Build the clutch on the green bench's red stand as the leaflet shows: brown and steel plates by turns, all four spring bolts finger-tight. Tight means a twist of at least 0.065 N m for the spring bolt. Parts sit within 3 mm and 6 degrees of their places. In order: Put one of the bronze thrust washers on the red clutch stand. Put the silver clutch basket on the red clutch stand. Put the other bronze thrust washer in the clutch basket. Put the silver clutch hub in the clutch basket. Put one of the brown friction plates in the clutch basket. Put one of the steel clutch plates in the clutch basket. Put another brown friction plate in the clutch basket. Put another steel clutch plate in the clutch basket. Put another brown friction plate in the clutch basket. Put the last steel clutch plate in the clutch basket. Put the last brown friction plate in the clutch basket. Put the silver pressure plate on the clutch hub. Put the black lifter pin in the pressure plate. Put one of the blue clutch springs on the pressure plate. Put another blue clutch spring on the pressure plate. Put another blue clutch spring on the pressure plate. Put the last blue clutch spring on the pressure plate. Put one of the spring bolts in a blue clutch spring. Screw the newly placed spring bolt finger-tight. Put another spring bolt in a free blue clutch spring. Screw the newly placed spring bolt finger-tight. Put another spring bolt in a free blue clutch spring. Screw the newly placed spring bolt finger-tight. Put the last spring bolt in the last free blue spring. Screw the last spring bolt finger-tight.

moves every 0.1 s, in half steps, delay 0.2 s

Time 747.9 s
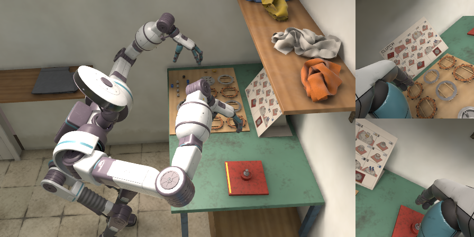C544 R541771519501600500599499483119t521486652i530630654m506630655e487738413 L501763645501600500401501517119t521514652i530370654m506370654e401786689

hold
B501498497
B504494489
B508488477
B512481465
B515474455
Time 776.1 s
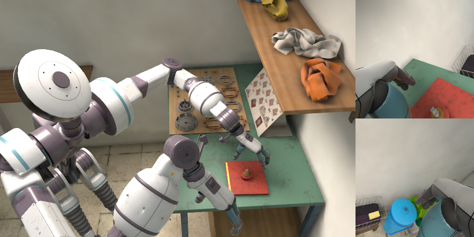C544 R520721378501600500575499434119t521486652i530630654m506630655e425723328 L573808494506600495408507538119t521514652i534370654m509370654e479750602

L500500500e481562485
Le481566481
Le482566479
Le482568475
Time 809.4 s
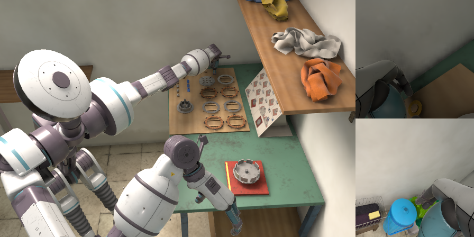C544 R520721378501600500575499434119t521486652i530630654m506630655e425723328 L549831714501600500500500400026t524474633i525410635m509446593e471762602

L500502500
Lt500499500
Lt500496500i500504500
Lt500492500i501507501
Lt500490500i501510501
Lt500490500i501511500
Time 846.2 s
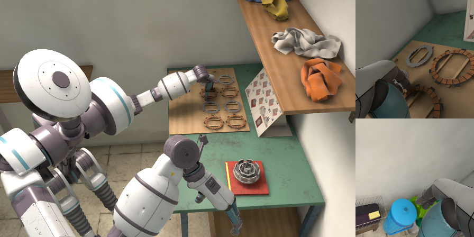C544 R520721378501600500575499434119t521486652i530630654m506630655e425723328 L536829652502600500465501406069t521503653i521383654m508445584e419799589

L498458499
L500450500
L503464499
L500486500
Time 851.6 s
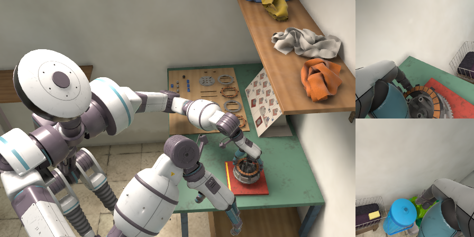C544 R520721378501600500575499434119t521486652i530630654m506630655e425723328 L570809488501600498406502534069t521503653i521383654m509445579e473787584

hold
L503500499
hold
hold
hold
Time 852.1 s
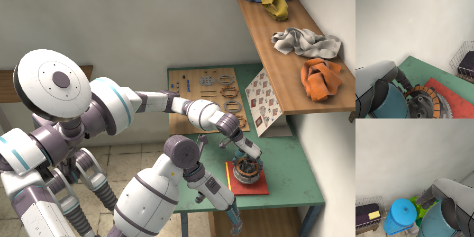C544 R520721378501600500575499434119t521486652i530630654m506630655e425723328 L570809488501600498406502533069t521503653i521383654m509445579e474787584

hold
Lt499491501i501509502m500499500
hold
hold
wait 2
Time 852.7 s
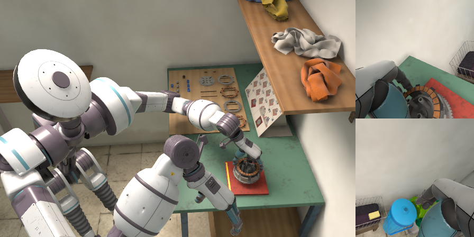C544 R520721378501600500575499434119t521486652i530630654m506630655e425723328 L570809488501600498406502533069t521503653i521382655m509444579e474787584

L497500501498500499500
hold
hold
hold
hold
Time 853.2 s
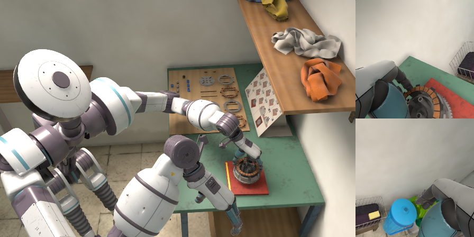C544 R520721378501600500575499434119t521486652i530630654m506630655e425723328 L570809488501600497406502533069t520503653i522382655m509444579e473788584

Lt501490501
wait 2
L500502500t500496501i500505501
Lt499500500i500501500
L500502500t500501500i500499500
L500502500
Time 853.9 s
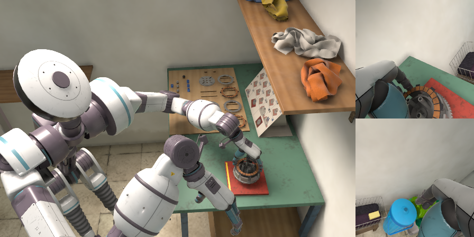C544 R520721378501600500575499434119t521486652i530630654m506630655e425723328 L570809488501600497406502533070t521503653i522382655m509444579e473788584

L500500500t500501500i500499500
L500498500i500499500
L500490500t500505500i500495500m500501505
L500482500t501507500i500493499m499500507
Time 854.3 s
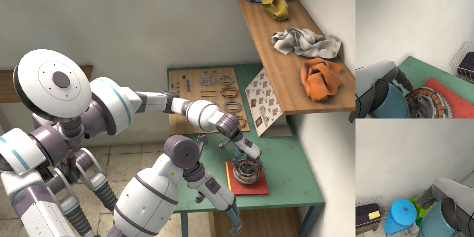C544 R520721378501600500575499434119t521486652i530630654m506630655e425723328 L570809488501600497406502533072t520505653i522380655m509444579e473788584

L500470500m499500507
L500464500m499500507
L500462500m500501506
L500466500m500501505e516482504
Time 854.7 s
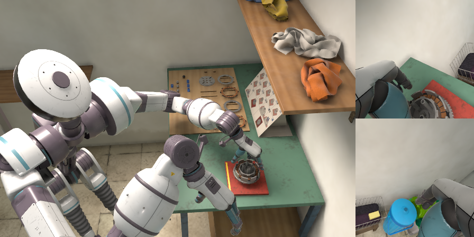C544 R520721378501600500575499434119t521486652i530630654m506630655e425723328 L570805488502600497406502533081t521511653i521375654m508445586e474787584

L501478498m500500503e512486504
Lm500500502
hold
hold
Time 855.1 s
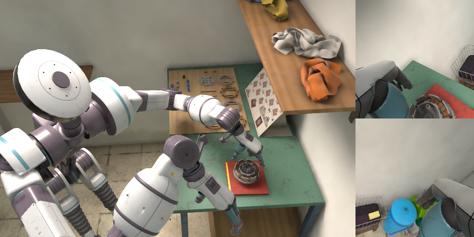C544 R520721378501600500575499434119t521486652i530630654m506630655e425723328 L570799488501600497406502533081t521512652i521375654m508446592e477784585

L501502512
L499502527499498502500
L498504546499494502500
L501504564500490500500
L501508584500484500500
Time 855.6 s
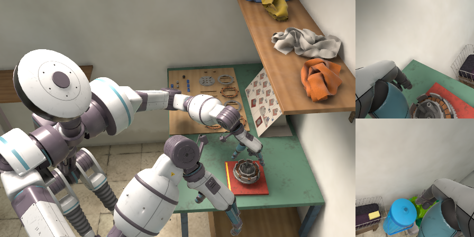C544 R520721378501600500575499434119t521486652i530630654m506630655e425723328 L570800490501600497406502533081t521512652i521375654m508446593e475784585

L500510599500480500500
L498512607502474501500
L499514610502470501500
L501516609502468501500
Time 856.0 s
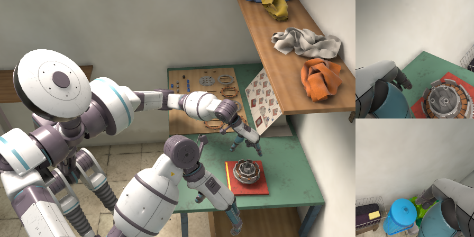C544 R520721378501600500575499434119t521486652i530630654m506630655e425723328 L570801506501600496403502523081t521512652i522375654m508446593e465788589

L500520611502468501500
L500520608504466502500
L499522610504464500500
L501520609504462500500
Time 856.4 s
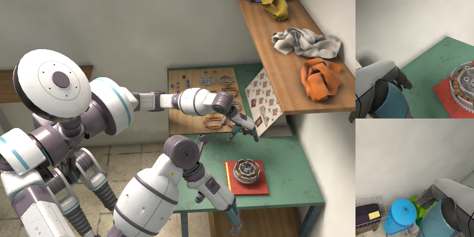C544 R520721378501600500575499434119t521486652i530630654m506630655e425723328 L570805532501600496400501499081t521512652i522375654m508446593e450793591

L500522611502462501500
L500522608502462501500
L500524608502462501500e474506502
L501522609504464500500
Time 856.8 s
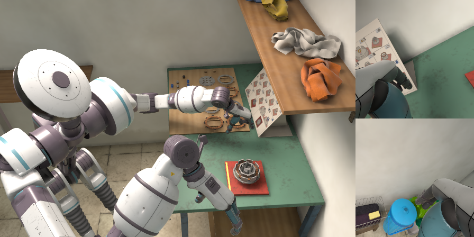C544 R520721378501600500575499434119t521486652i530630654m506630655e425723328 L570808551501600497403500477081t521512652i522375654m508446593e445795590

L501522609504464500500
L500522608502466501500
L500520608502466501500
L502520607504468502500
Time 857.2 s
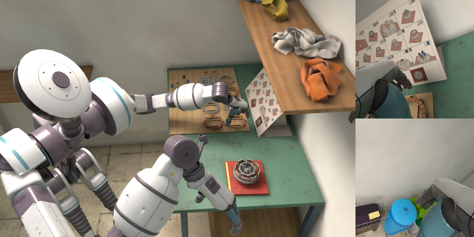C544 R520721378501600500575499434119t521486652i530630654m506630655e425723328 L570813574501600498412500453081t521512652i522375654m508446593e440797590

L503520606504472500500
L503520598503476499500
L501518589503480499500e499492506
L501516575503486499500
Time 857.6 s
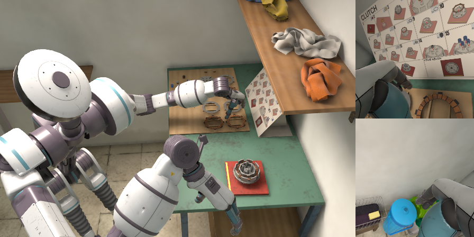C544 R520721378501600500575499434119t521486652i530630654m506630655e425723328 L570817596500600498424499435081t521512652i522375654m508446593e439797590

L501512566503492499500
L501510555
L502508544
L500504530
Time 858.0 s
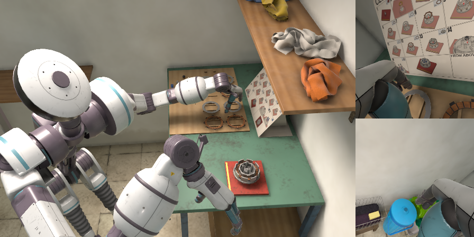C544 R520721378501600500575499434119t521486652i530630654m506630655e425723328 L570821612500600499432499427081t521512652i522375654m508446593e439796591

L500504518
L501502507
hold
hold
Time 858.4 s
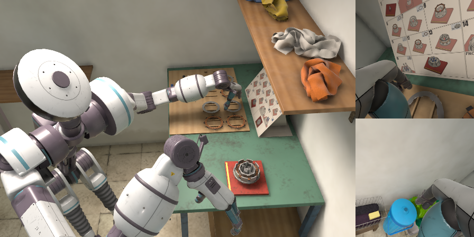C544 R520721378501600500575499434119t521486652i530630654m506630655e425723328 L570822619500600499432500427081t521512652i522375654m508446593e439795592

L500500500
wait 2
L500508500
L499518497501500498500
L499526497
L498528499
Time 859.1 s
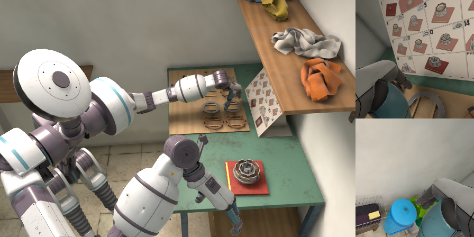C544 R520721378501600500575499434119t521486652i530630654m506630655e425723328 L570822619501600500432500427081t521512652i522375654m508446593e439795592

L500524500
L499518502
L500510500
L500506500
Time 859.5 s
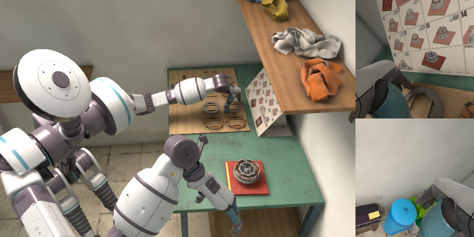C544 R520721378501600500575499434119t521486652i530630654m506630655e425723328 L570828619501600500432501427081t521512652i522375654m508446593e438797590

Li500498499
L500504500t500496501i500502501
Lt500493501i500505501
Lt500489501i500508500
Lt500487500i500511500
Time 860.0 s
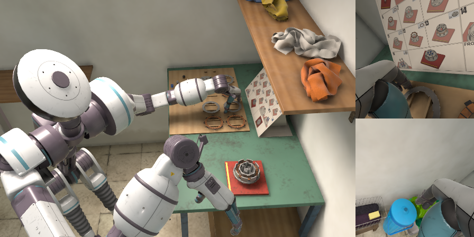C544 R520721378501600500575499434119t521486652i530630654m506630655e425723328 L570829619501600500432501427080t521511653i521376654m508446593e438797590

Lt500496501i500503501m500500499
Lt500493501i500506501m500500497
Lt500492502i500508502m500501496
Lm500500496
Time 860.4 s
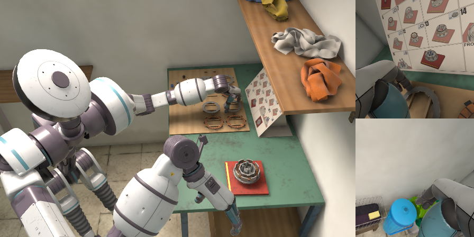C544 R520721378501600500575499434119t521486652i530630654m506630655e425723328 L570828619502600500432501427069t521504653i521382655m508446593e438797590

Li501508501m500500496
L500504500m500500496
L500502500m500500496
L500500500
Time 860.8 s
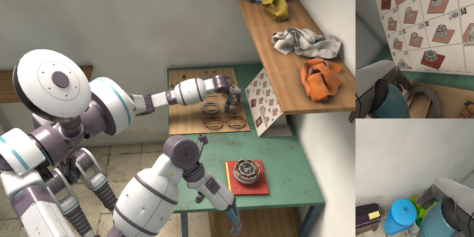C544 R520721378501600500575499434119t521486652i530630654m506630655e425723328 L570828619502600500432501427069t521503654i521382655m508446588e438797590

L500498500m500500496
L500496500
L500490500m500500496
L500480500
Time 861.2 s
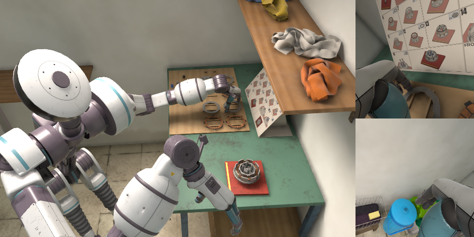C544 R520721378501600500575499434119t521486652i530630654m506630655e425723328 L570828619501600500432501427068t521503654i522383655m508446583e438797590

L500472500m500499498
L500460500
L500454500e503484515
L500466500
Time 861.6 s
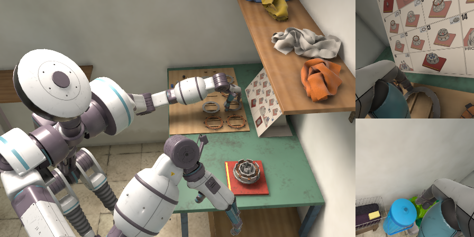C544 R520721378501600500575499434119t521486652i530630654m506630655e425723328 L570825619501600500432501427068t521503654i522383655m508446580e438796590

hold
L500498500498500499500
hold
L501500498
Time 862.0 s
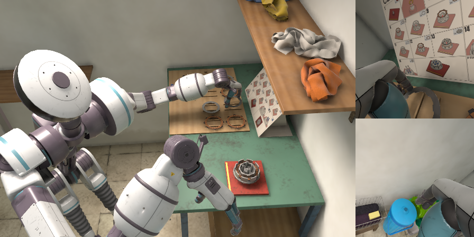C544 R520721378501600500575499434119t521486652i530630654m506630655e425723328 L570819619502600500432501427069t521503654i522383655m508445579e439794593

L501498489
L500496475500502500500
L500492453500506500500
L500488432500514500500
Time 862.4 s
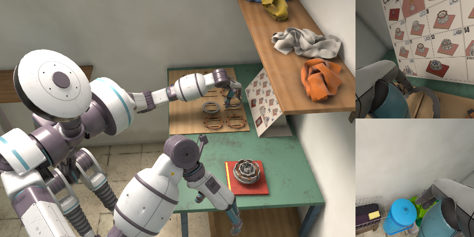C544 R520721378501600500575499434119t521486652i530630654m506630655e425723328 L570818618502600499432501427069t521503654i522383655m508445579e439795592

L501484412500522500500
L499482398500530500500
L501480390500534500500e495494506
L500480387499538502500
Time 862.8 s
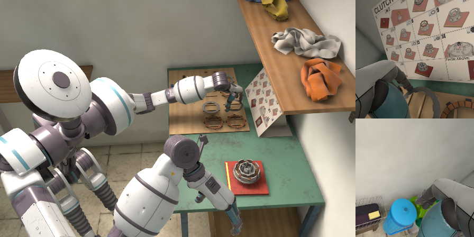C544 R520721378501600500575499434119t521486652i530630654m506630655e425723328 L570816606502600500426502433069t521503654i522383655m508445579e438796591

L502480393499540502500
L502482397497542501500
L501482403497542501500t502492501i500507501m500499499
L500482405497540501500
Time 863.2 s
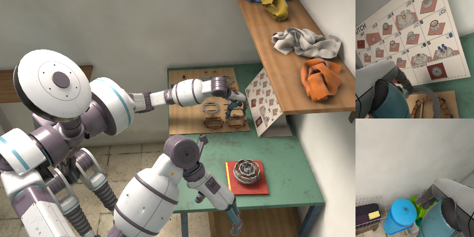C544 R520721378501600500575499434119t521486652i530630654m506630655e425723328 L570812583502600500411502454069t521503654i522383655m508445579e437795592

L499482407497540501500
L502484406497540501500
L501484408497542501500t499492501
L503482409498542499500
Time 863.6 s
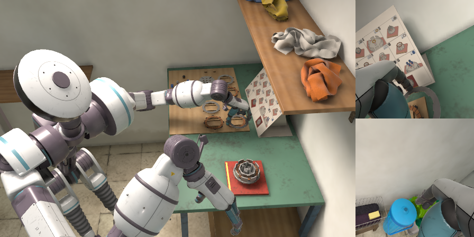C544 R520721378501600500575499434119t521486652i530630654m506630655e425723328 L570809564502600500402502481069t523503654i521383655m508444578e440793594

L501484408498540499500
L501484408497540501500e537476508
L500484405497540501500
L503480404497540501500
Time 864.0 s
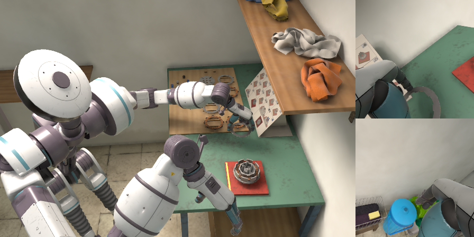C544 R520721378501600500575499434119t521486652i530630654m506630655e425723328 L570806545502600500400502510069t522503654i521383655m508444578e445789595

L503484400497540501500
L503484395499542502500
L501488390499540502500
L502490388498538499500
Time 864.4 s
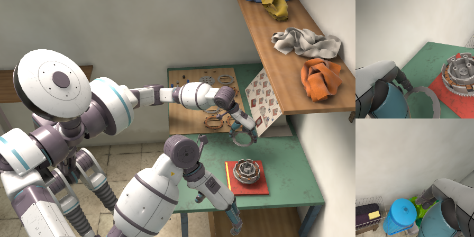C544 R520721378501600500575499434119t521486652i530630654m506630655e425723328 L570802525501600499407501537069t522503654i521383655m508444578e455784596

L502496393497534501500
L502500402497528501500
L502512415497520501500
L500524432498512499500
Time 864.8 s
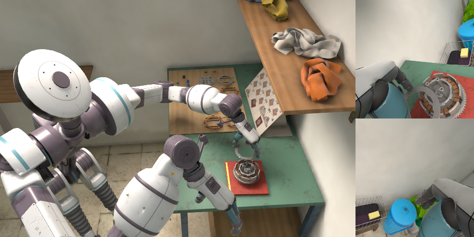C544 R520721378501600500575499434119t521486652i530630654m506630655e425723328 L570801503501600500420501560069t522503654i521383655m508444578e469778594

L500532457498506499500
L500536478
L502530492
L501522498
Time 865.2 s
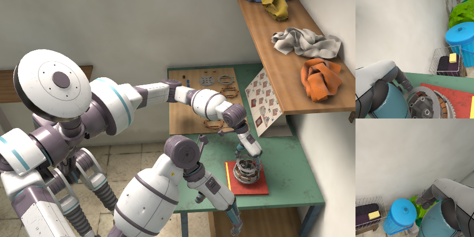C544 R520721378501600500575499434119t521486652i530630654m506630655e425723328 L570805489500600500427500568069t522503654i521383655m508444578e477775591

L500510500
L500504500498500499500
hold
hold
